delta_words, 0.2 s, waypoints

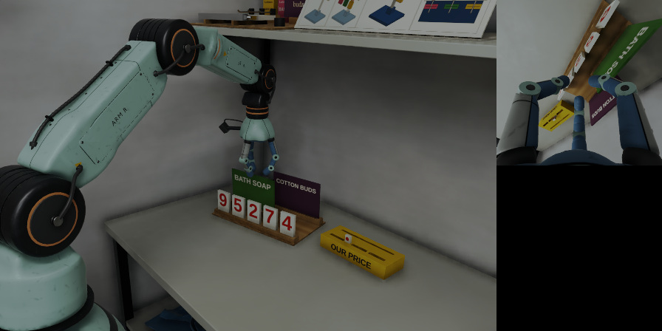R 24 423 1135, 0 100 0, 63 0 77, 35, tips 0 -25 146, 22 12 147, -22 13 147. Base. Camera 1451, 0 34 94, 100 0 0

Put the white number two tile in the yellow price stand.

R left 1 near 1 tipaway 0 open 1t500500500i500501499m500500499 B499500500
